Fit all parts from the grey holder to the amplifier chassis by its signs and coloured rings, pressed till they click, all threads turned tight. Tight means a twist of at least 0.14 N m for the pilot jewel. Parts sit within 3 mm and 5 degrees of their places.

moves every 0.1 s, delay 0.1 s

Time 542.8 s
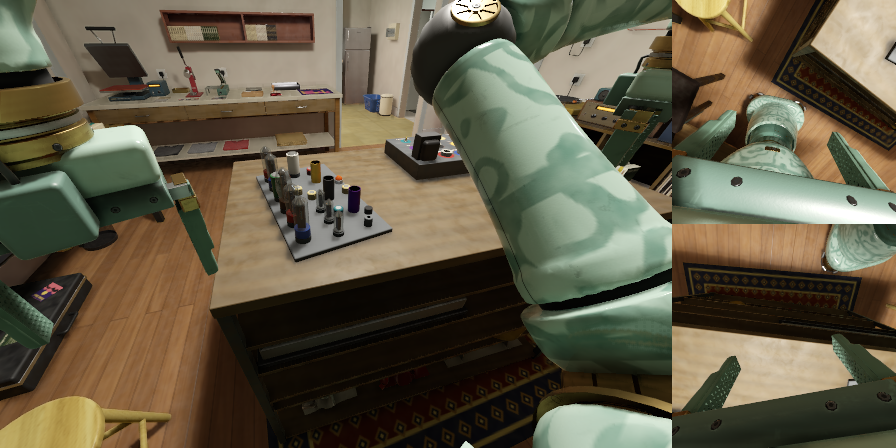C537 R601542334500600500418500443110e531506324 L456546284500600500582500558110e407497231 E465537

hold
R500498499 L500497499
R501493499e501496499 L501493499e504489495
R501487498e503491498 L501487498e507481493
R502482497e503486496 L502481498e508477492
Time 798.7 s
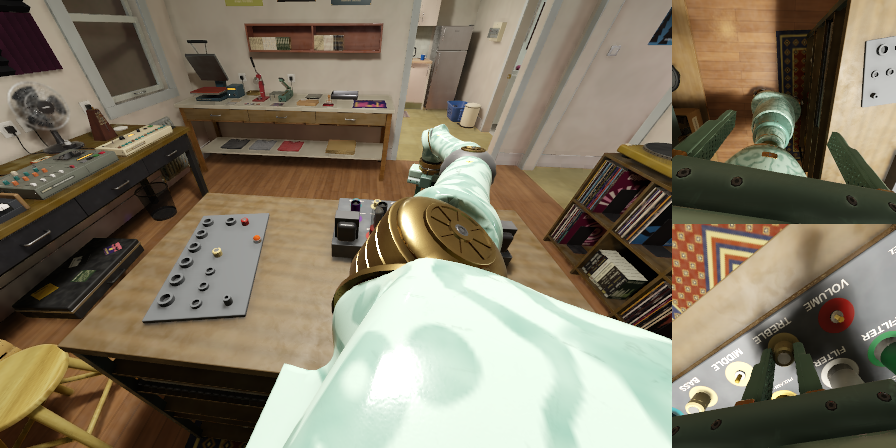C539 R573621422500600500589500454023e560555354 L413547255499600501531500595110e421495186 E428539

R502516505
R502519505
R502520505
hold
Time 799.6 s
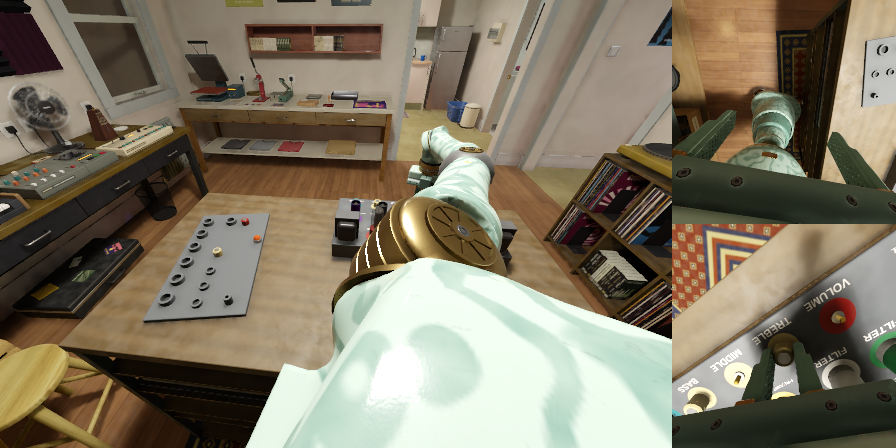C539 R573621422500600500589500454023e560555354 L413547255499600501531500595110e421495187 E428539

hold
hold
hold
R501499505
R501496505
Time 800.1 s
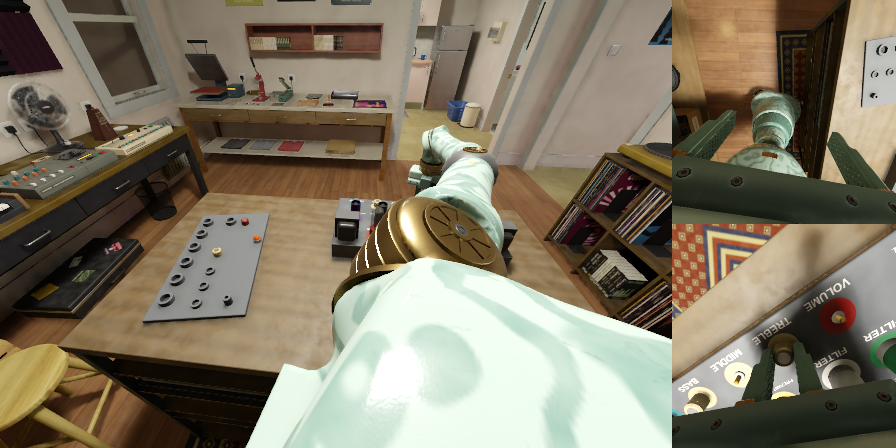C539 R573621422500600500589500454023e561555353 L413547255499600501531500595110e421495186 E428539

R501493505
R501490505
R501498505e507500493
R501506505
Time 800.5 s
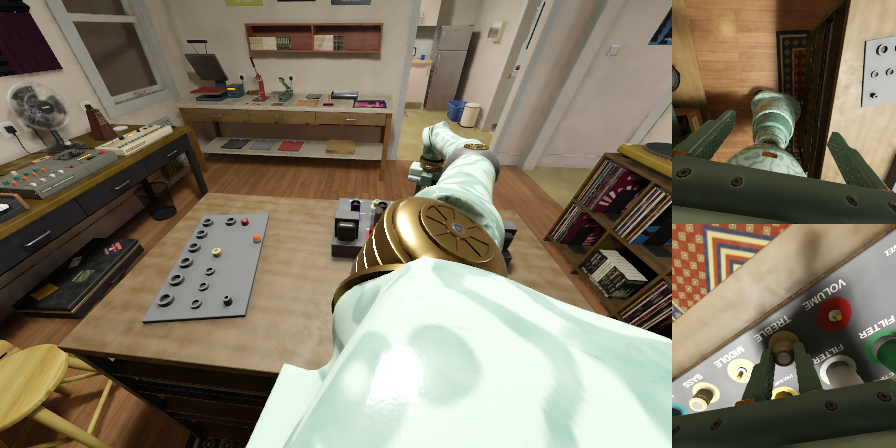C539 R573618422501600500589500454023e561554354 L413547255499600501531500595110e421495186 E428539

R500508504
R500508504
R501509504
hold
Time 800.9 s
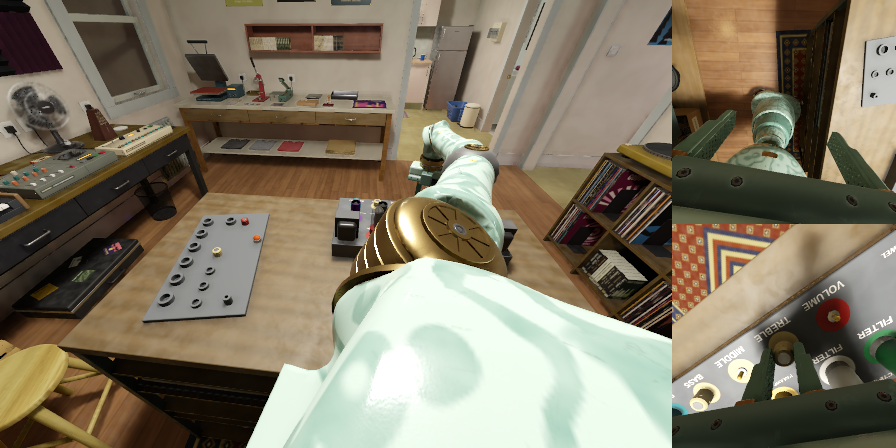C539 R573618423501600501589500454023e560554354 L413547255499600501531500595110e421495187 E428539

hold
R500507504
R500506504
R500506503
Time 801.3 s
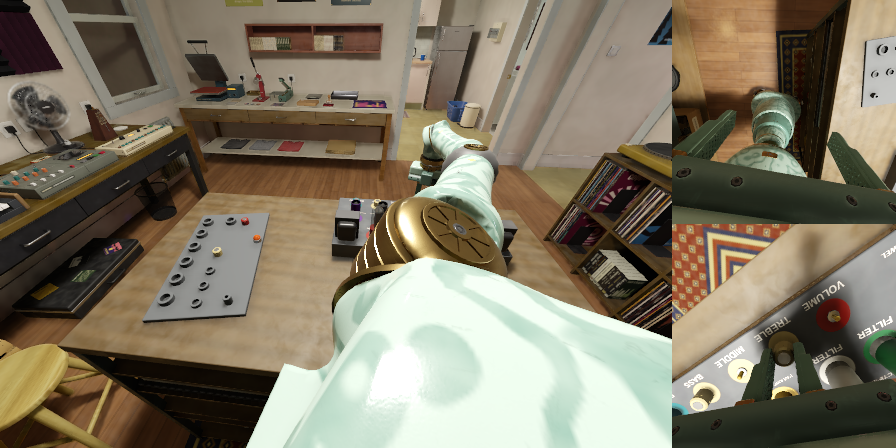C539 R574618423501600500589500454023e561554354 L413547255499600501531500595110e421495186 E428539

hold
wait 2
R501506503
hold
R501506504
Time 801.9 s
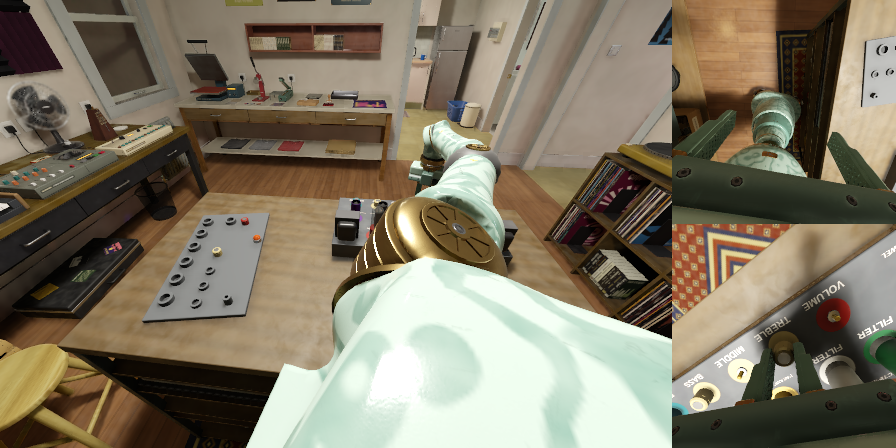C539 R574618422500600501589500454023e561554354 L413547255499600501531500595110e421495186 E428539

hold
R500506505
hold
R500506504
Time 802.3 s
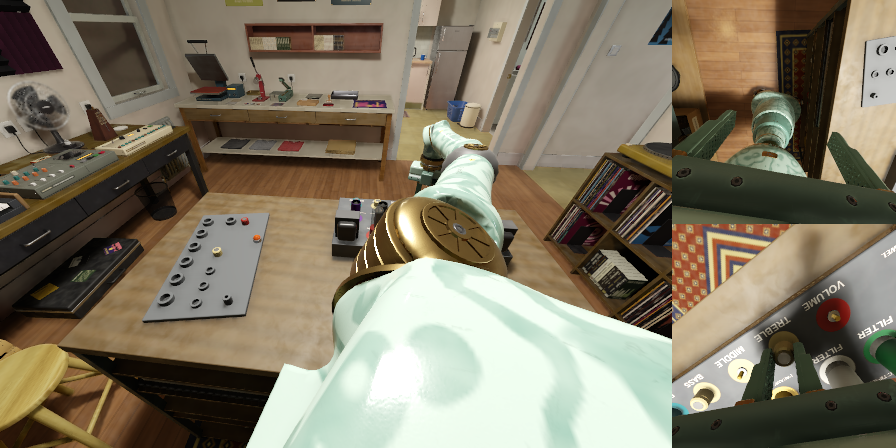C539 R573618423500600500589500454023e560554354 L413547255499600501531500595110e421495186 E428539

hold
R500507504
R500508504
hold
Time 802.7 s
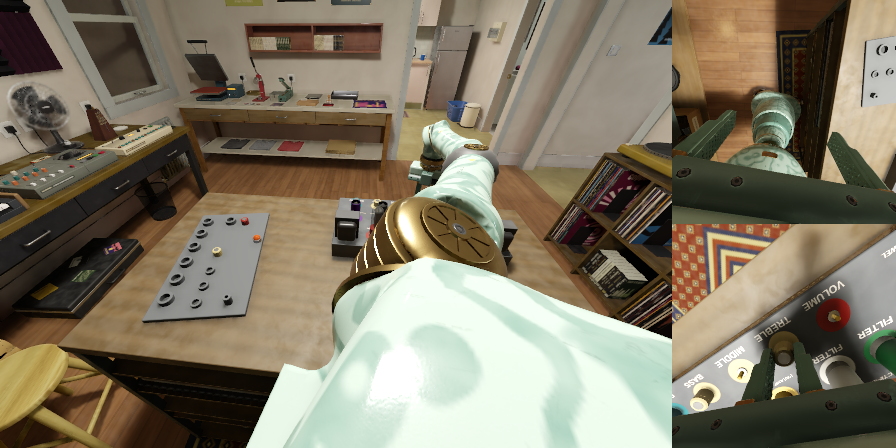C539 R573618423501600501589500454023e560554354 L413547255499600501531500595110e421495187 E428539

hold
R501507504
R500506503
hold
R500506502
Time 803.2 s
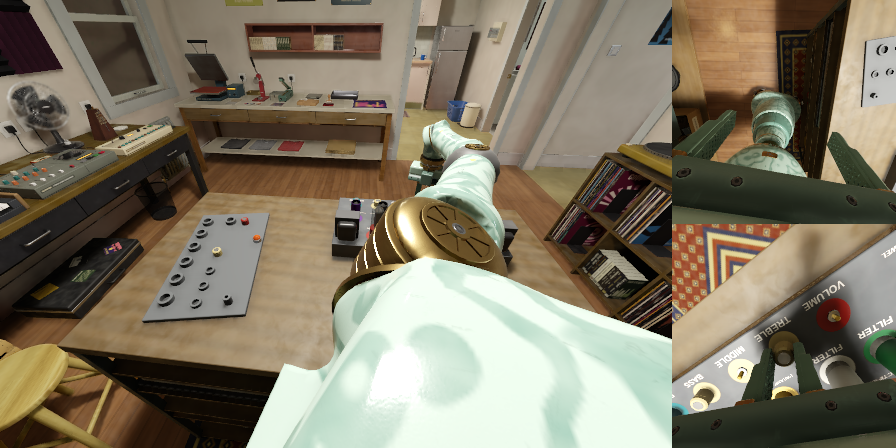C539 R573618422501600500589500454023e561554354 L413547255499600501531500595110e421495186 E428539

hold
R501504503
R502503503500500500500
R502502504
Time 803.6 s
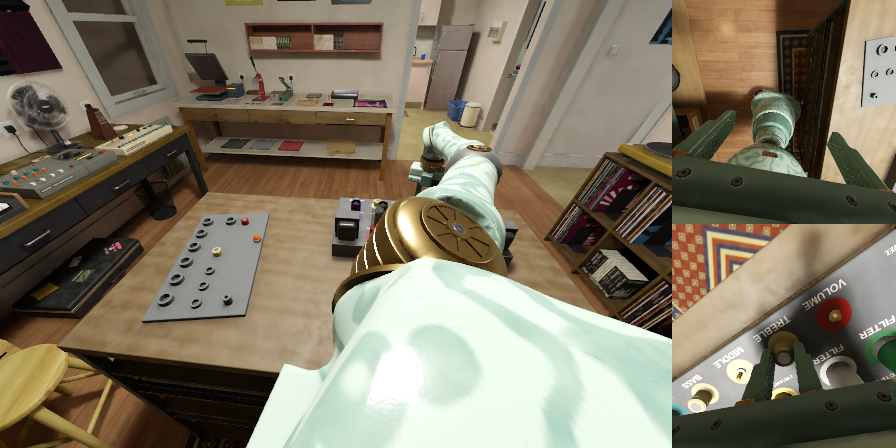C539 R573619422500600500589500454023e562554353 L413547255499600500531500595110e421495186 E428539

R502502505
hold
R502503506
R501503507
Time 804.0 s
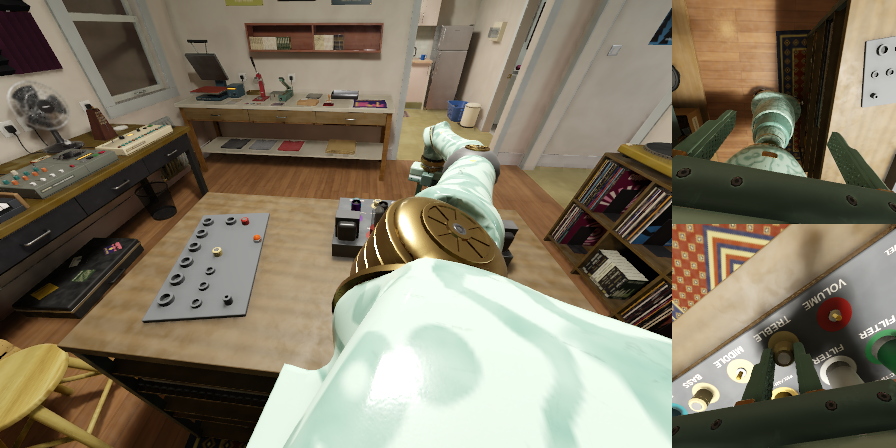C539 R574618422500600500589500453023e561554354 L413547255499600501531500595110e421495186 E428539

hold
R500503506
hold
R500503505
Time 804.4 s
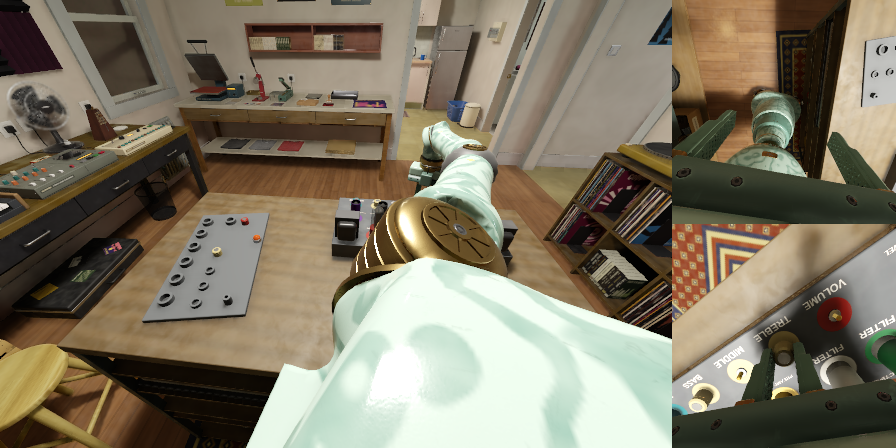C539 R573618422500600500588500453023e560554354 L413547255499600501531500595110e421495186 E428539

hold
R500503504
R501504504
R501505504
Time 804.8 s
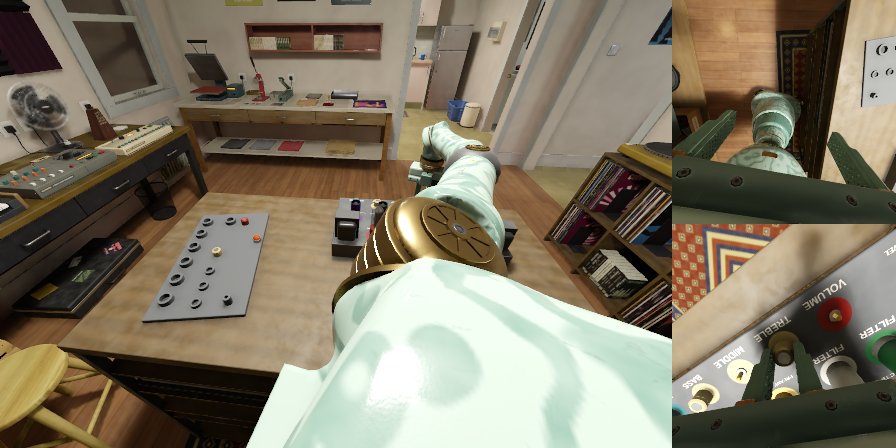C539 R573619422500600500589500453023e561554353 L413547255499600500531500595110e421495186 E428539

hold
R501503505
hold
hold
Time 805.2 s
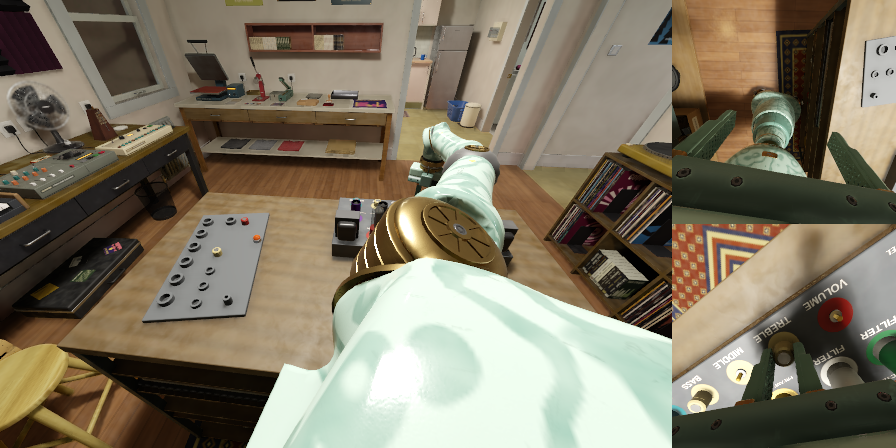C539 R573619422500600500588500453023e561554354 L413547255499600501531500595110e421495186 E428539

R501508505
R501513505
R501515505
R502517505
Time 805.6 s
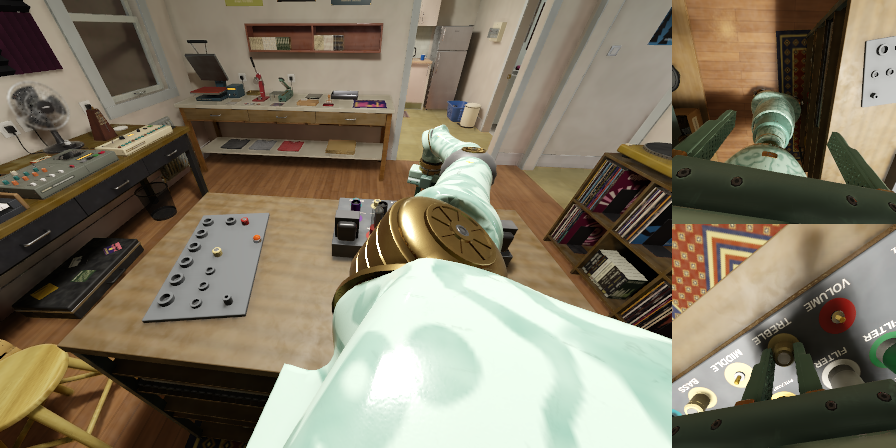C539 R573621423500600501589500454023e560556355 L413547255499600501531499595110e421495187 E428539

R502522506
R502527506
R503528506
R502507510499500500500
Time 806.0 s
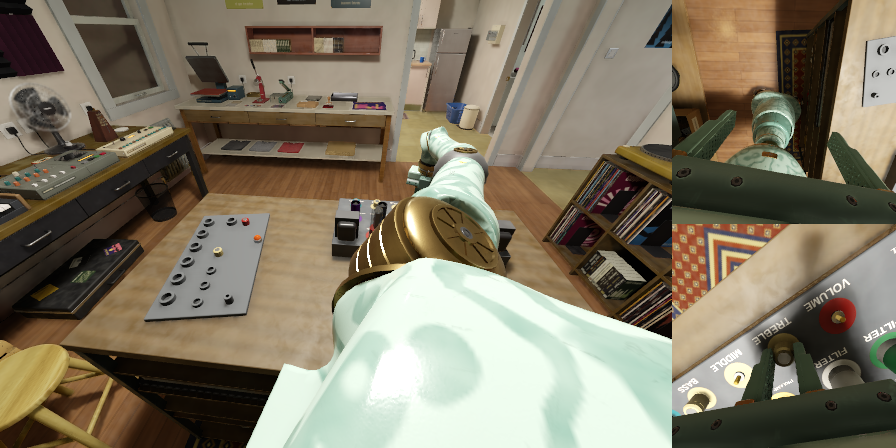C538 R573621424501600501589500454023e558556358 L413547256499600501531499595110e422495189 E428539

hold
hold
hold
hold
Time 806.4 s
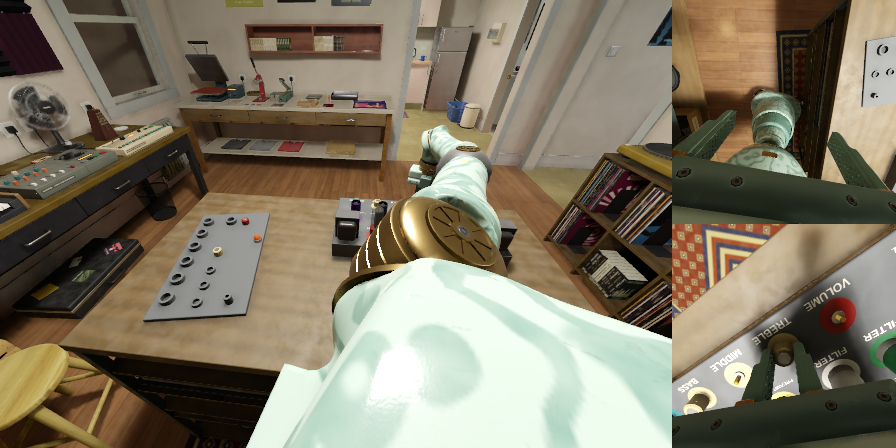C539 R573621423500600500589500454023e558555356 L413547255499600501531499595110e421495187 E428539

hold
R500507509
R500506508
R500506507
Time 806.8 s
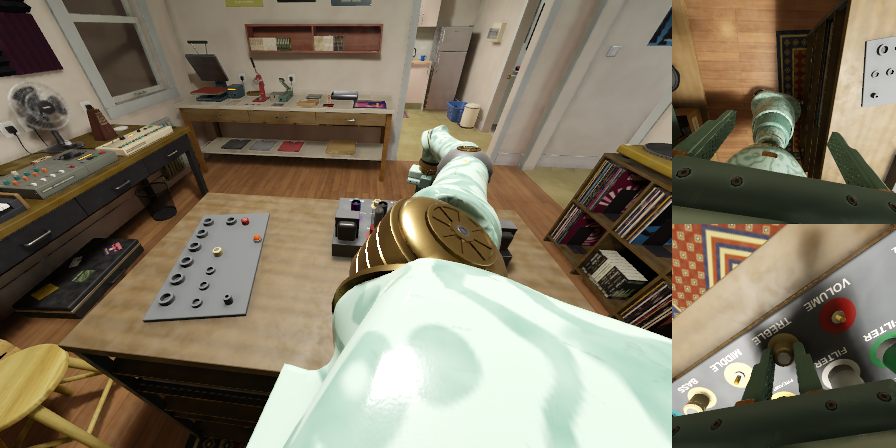C539 R573621422500600500589500454023e559555355 L413547255499600501531500595110e421495187 E428539

R500505506
R500504506
R501504505
R500503504
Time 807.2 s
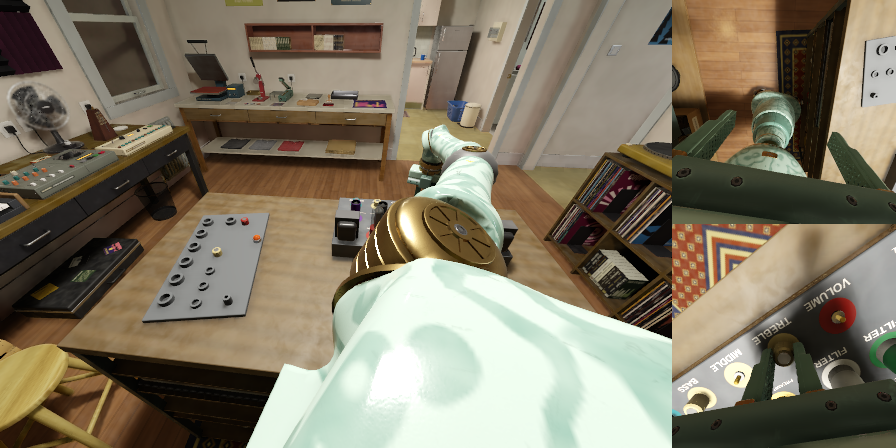C539 R573621422500600500589500454023e561555354 L413547255499600501531500595110e421495186 E428539

R500504505
R500504505500501500500
R500503506
R500501506
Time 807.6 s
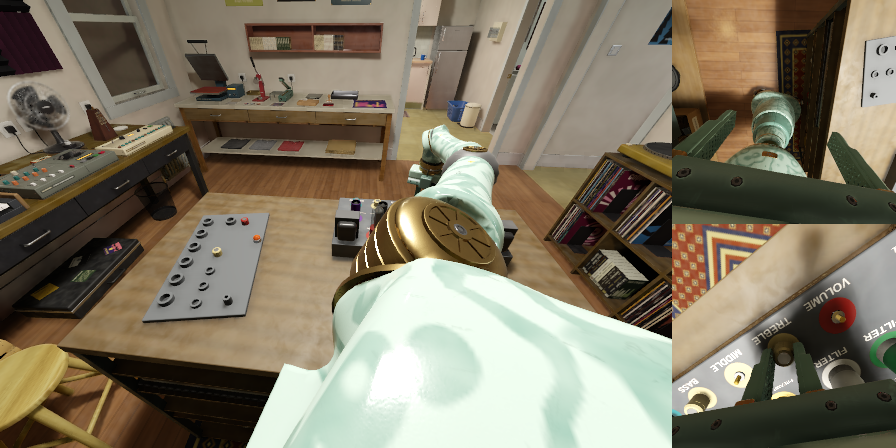C539 R573621422500600500588500453023e560555354 L413547255499600501531500595110e421495186 E428539

R500500505
hold
hold
hold
R500500505500500500513
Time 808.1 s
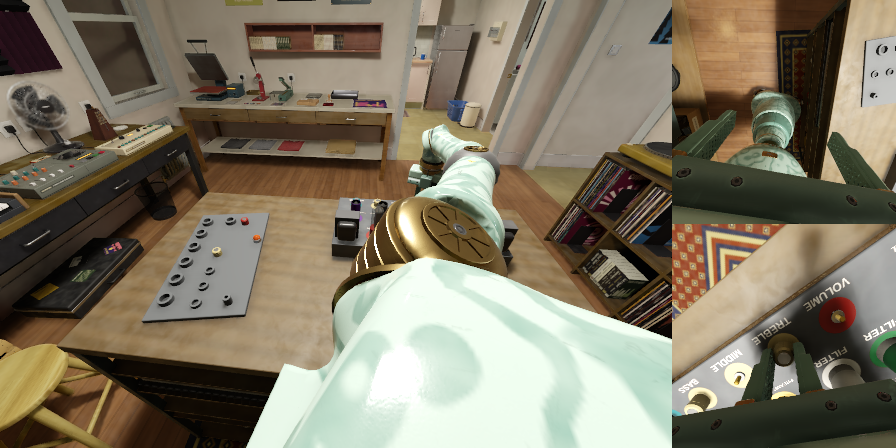C539 R573621422500600500588500453023e561555353 L413547255499600500531500595110e421495186 E428539

hold
hold
hold
R499497504
